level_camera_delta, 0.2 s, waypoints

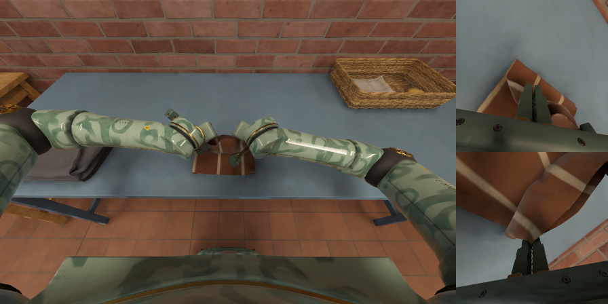R 67 415 342, -6 76 64, -86 -36 36, 4. L -83 414 338, 8 77 64, 87 -36 33, 3. Base. Head 0 56. Camera 499, 0 83 56, 100 0 0

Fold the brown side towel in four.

R495515480525494496502 L495515480525503504498 B500500500
